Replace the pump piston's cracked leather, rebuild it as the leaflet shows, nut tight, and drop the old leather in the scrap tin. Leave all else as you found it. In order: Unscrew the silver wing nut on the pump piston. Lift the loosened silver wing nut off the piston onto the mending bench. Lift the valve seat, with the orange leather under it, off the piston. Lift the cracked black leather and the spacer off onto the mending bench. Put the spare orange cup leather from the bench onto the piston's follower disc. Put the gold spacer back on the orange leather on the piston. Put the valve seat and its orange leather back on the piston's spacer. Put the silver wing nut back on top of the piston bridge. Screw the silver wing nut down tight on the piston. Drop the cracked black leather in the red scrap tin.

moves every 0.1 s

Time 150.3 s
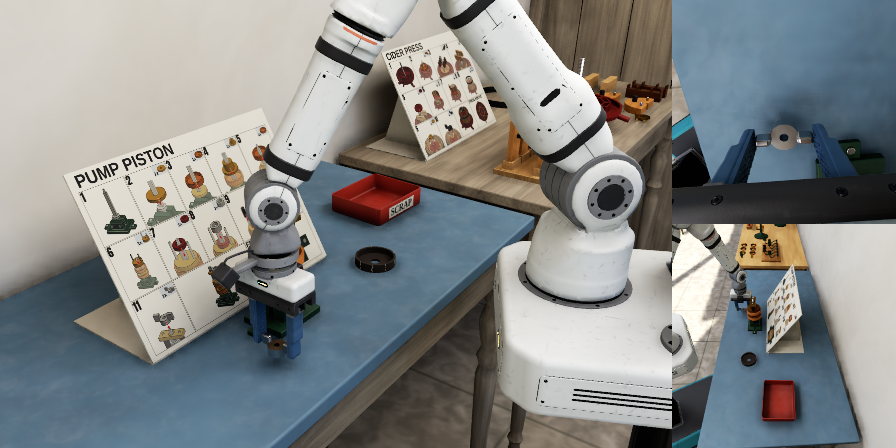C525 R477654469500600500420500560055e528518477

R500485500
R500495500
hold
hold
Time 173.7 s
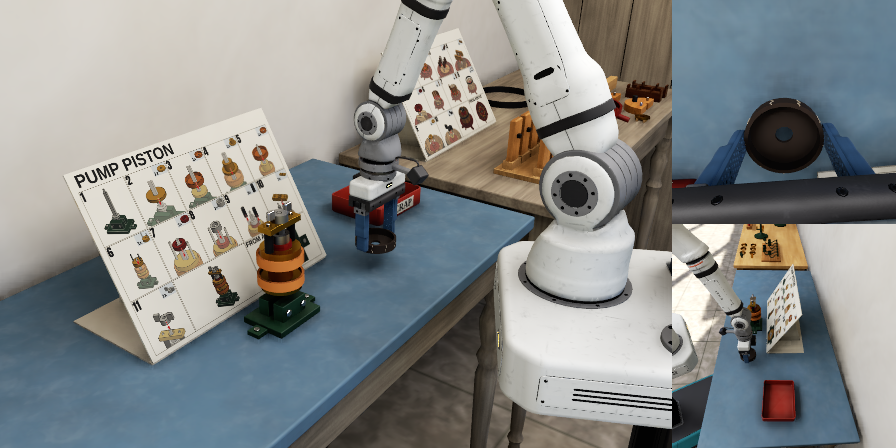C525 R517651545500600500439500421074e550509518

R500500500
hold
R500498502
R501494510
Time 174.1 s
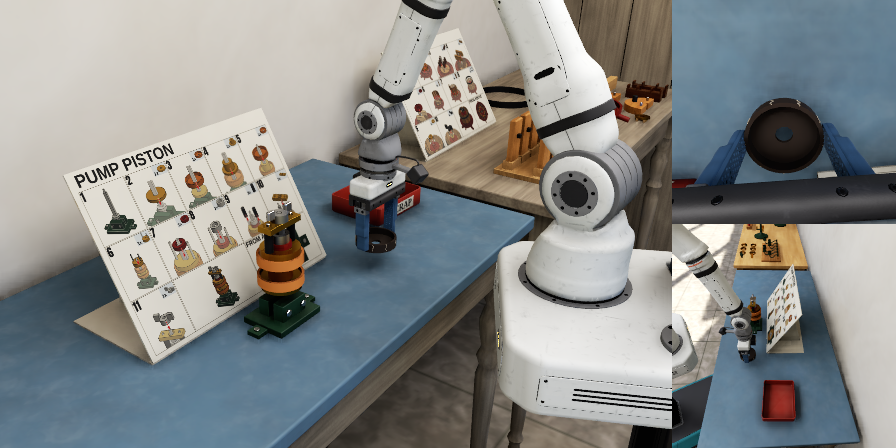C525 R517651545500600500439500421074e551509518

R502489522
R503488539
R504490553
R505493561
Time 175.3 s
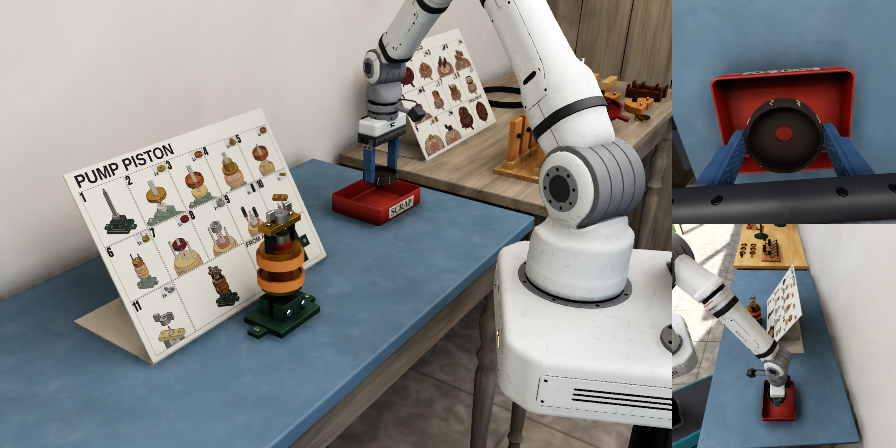C525 R523644609500600500439500421074e556524547

hold
hold
hold
hold
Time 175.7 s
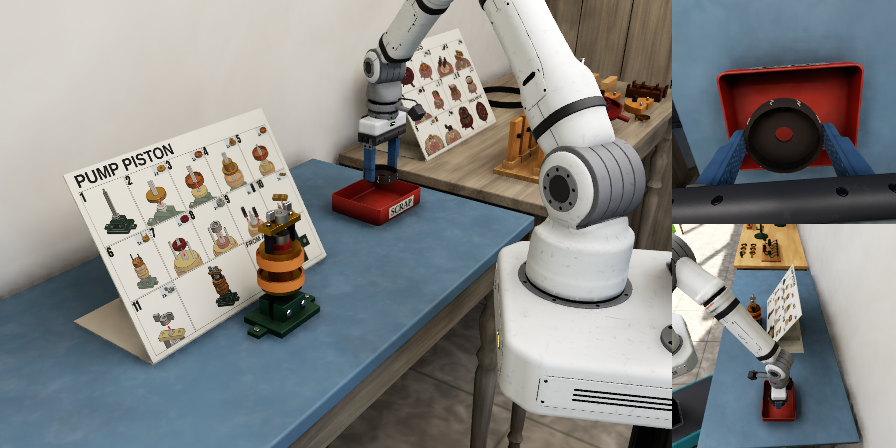C525 R523644610500600500439500421074e556524548

R496510497
R494522495
R495530496
R499531498
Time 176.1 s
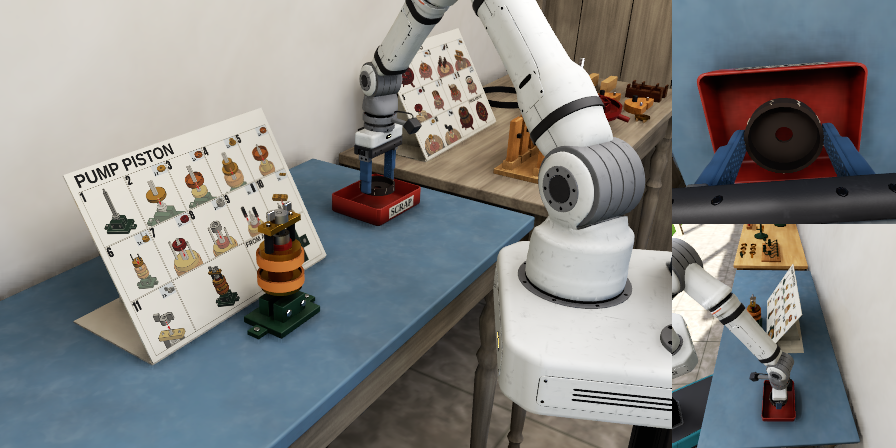C525 R521652609500600500439500421074e553528551

R501526499
R500518500
R500509500
hold
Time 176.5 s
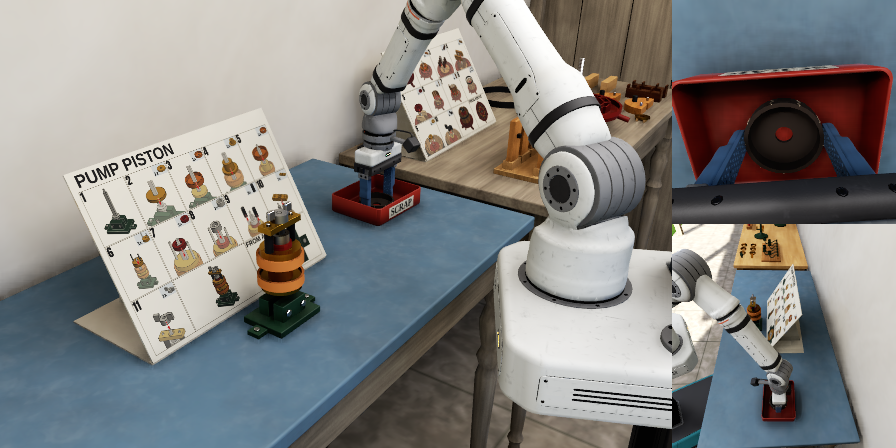C525 R521660608500600500439500421074e551532554

hold
R500502500500500500514
R500502500500500500508
hold
hold
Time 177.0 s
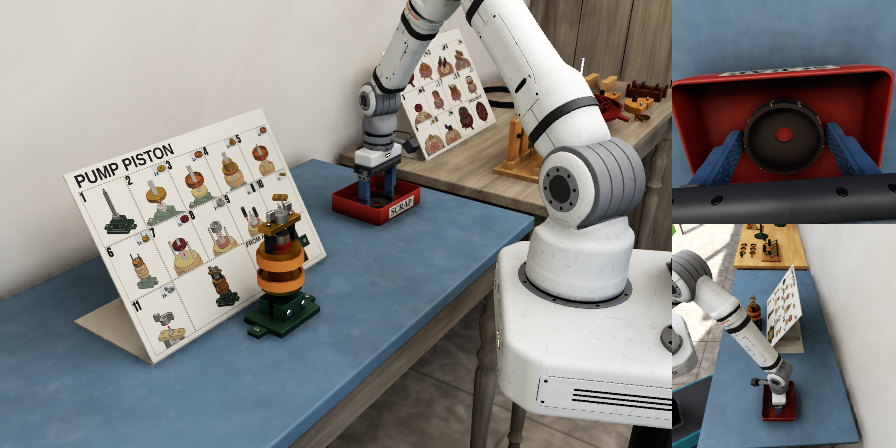C525 R521661608500600500439500421082e551532554

hold
hold
R500491500
R500476500
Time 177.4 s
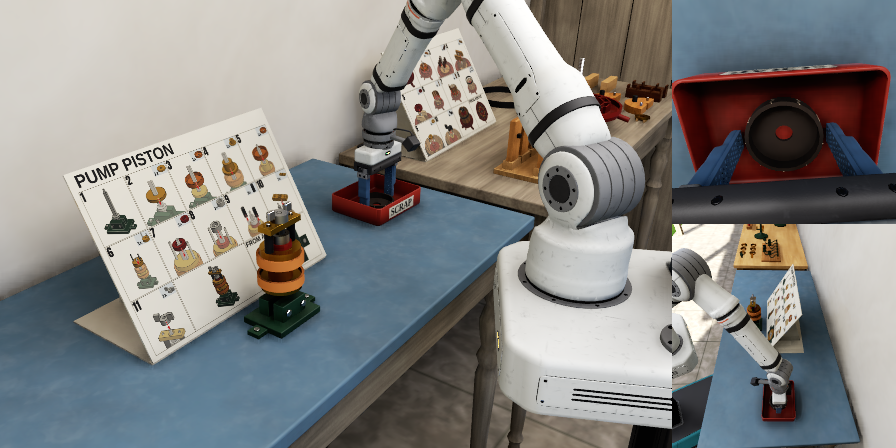C525 R521658608500600500439500421082e551532554

R501462498
R503455496
R506458492
R509467487
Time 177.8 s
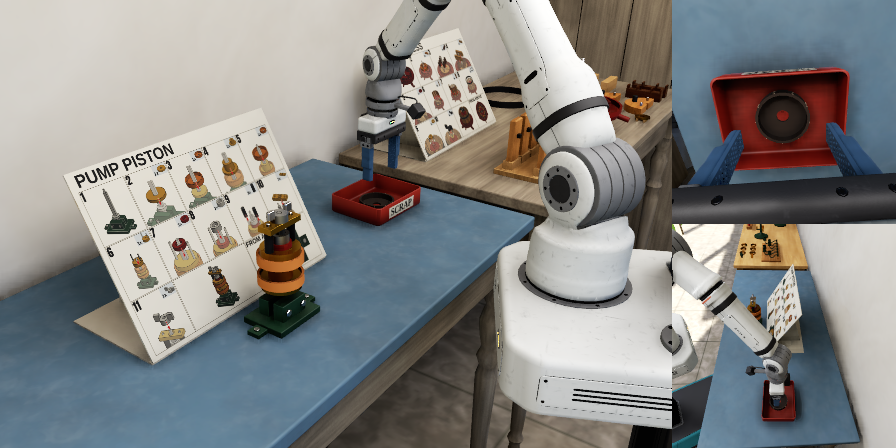C525 R523640606500600500439500421082e556522545

R509480487
R505492493
hold
hold
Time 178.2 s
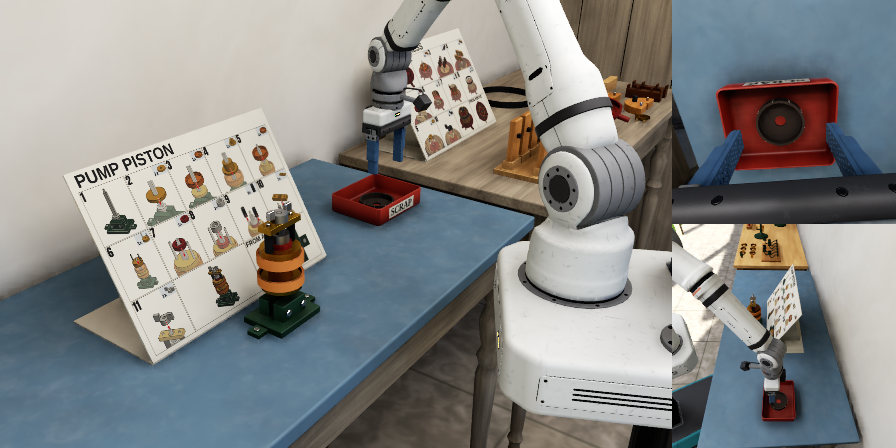C525 R525637603500600500439500421082e559518541

hold
hold
hold
hold
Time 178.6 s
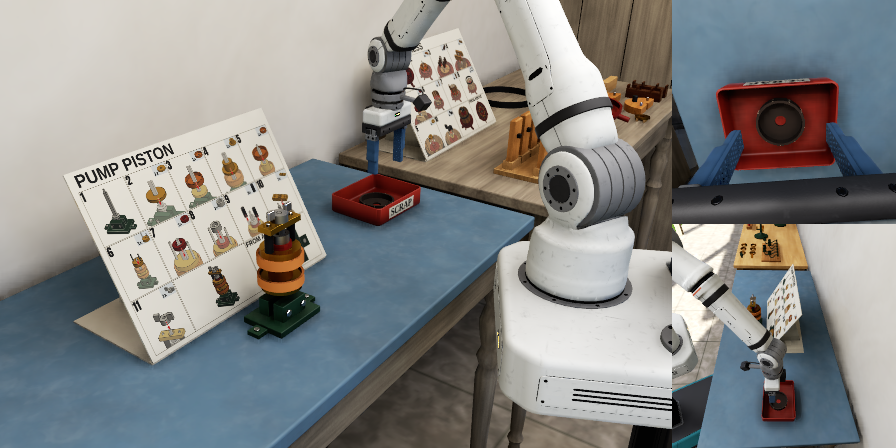C525 R525637603500600500439500421082e559518541

hold
hold
hold
hold
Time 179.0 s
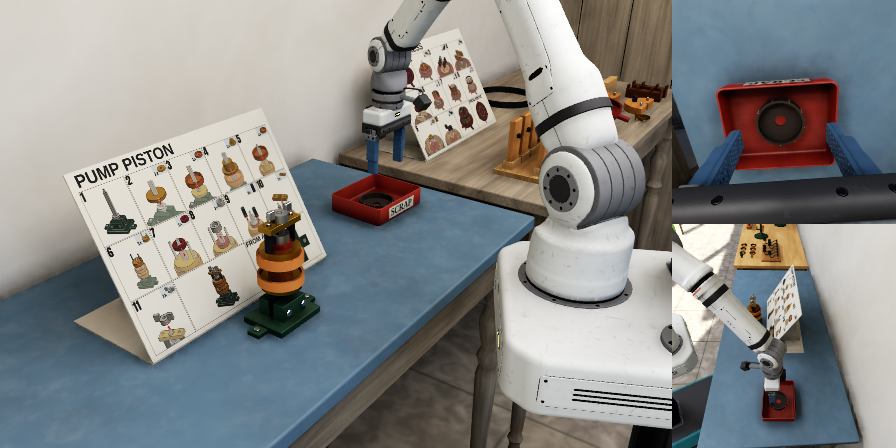C525 R525637603500600500439500421082e559518541

done
